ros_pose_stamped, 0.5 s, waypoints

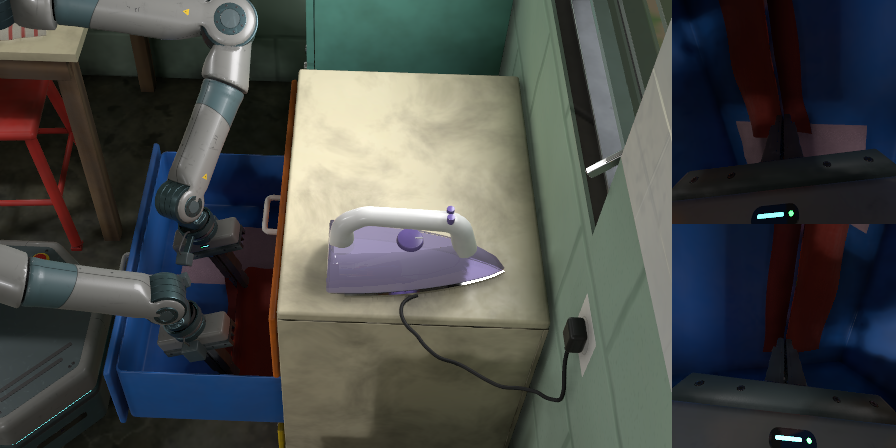R 712 234 664, 26 26 -93, 66 66 36, 2. L 561 381 666, 26 26 -93, -65 -66 -37, 2. Camera 1484 -237 2200, -46 44 -78, 68 73 1
right_pose: {position: {x: 0.7123, y: 0.2337, z: 0.6635}, orientation: {x: 0.375, y: 0.909, z: 0.171, w: 0.070}}
right_gripper: {position: 0.0020}
left_pose: {position: {x: 0.5610, y: 0.3814, z: 0.6663}, orientation: {x: -0.908, y: 0.373, z: -0.073, w: 0.173}}
left_gripper: {position: 0.0022}

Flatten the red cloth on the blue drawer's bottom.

right_pose: {position: {x: 0.7064, y: 0.2257, z: 0.6550}, orientation: {x: 0.376, y: 0.912, z: 0.150, w: 0.065}}
right_gripper: {position: 0.0349}
left_pose: {position: {x: 0.5519, y: 0.3744, z: 0.6549}, orientation: {x: -0.912, y: 0.376, z: -0.061, w: 0.153}}
left_gripper: {position: 0.0346}
